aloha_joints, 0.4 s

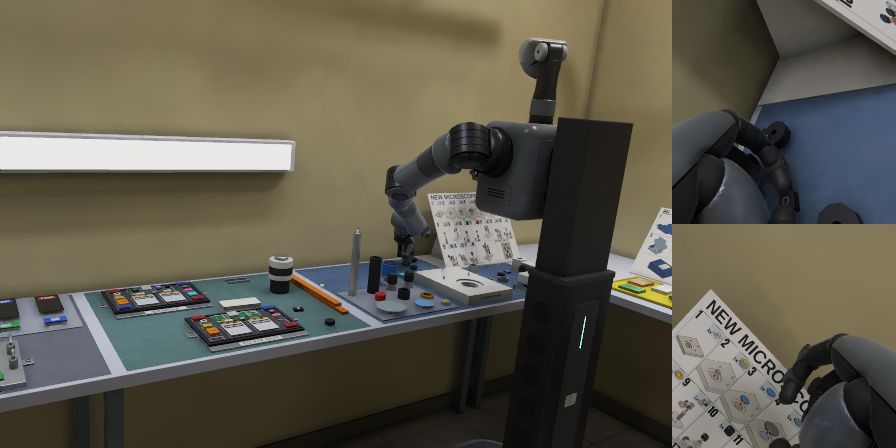R joints 18 43 12 113 49 -95 3, 561 -386 325, 0 0 -100, 98 22 0, 16, tips 17 24 108, 26 69 109, 6 44 75, -13 40 67. L joints 64 13 -96 56 59 -22 28, 626 -92 3, 0 0 -100, -67 74 0, 3, tips 18 -31 107, 25 -57 109, 6 -44 74, -13 -40 65. Torso joints 699. Base. Camera -945 1305 588, 81 -55 -21, -54 -84 8
[1.119, 0.232, -1.669, 0.971, 1.035, -0.392, 0.490, 0.03, 0.018, -0.031, 0.107, 0.025, -0.057, 0.109, 0.006, -0.044, 0.074, -0.013, -0.040, 0.065, 0.312, 0.751, 0.203, 1.979, 0.862, -1.651, 0.048, 0.17, 0.017, 0.024, 0.108, 0.026, 0.069, 0.109, 0.006, 0.044, 0.075, -0.013, 0.040, 0.067, 0.699, 0.000, 0.000, 0.000]

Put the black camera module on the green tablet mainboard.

[1.134, 0.267, -1.654, 1.028, 1.018, -0.418, 0.511, 0.00, 0.019, -0.039, 0.105, 0.025, -0.050, 0.106, 0.006, -0.044, 0.069, -0.013, -0.040, 0.061, 0.312, 0.751, 0.203, 1.980, 0.862, -1.651, 0.049, 0.17, 0.017, 0.024, 0.108, 0.026, 0.069, 0.109, 0.006, 0.044, 0.075, -0.013, 0.040, 0.067, 0.699, 0.000, 0.000, 0.000]
